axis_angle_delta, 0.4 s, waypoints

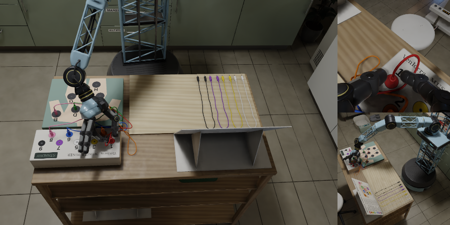R 990 -295 899, 61 37 -70, 56 -82 6, 20, tips 0 -23 176, 30 125 157, 0 21 178, -30 124 157. Base. Camera 1691 -246 1970, -58 16 -80, 19 98 6

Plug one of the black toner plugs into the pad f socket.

position: -0.8 -0.3 1.0; gripper: 1.1; thumb: 0.0 0.6 -0.1; index: 0.0 -0.5 0.4; middle: 0.0 -0.7 -0.2; ring: 0.0 -0.5 0.4
base: 0.0 0.0 0.0
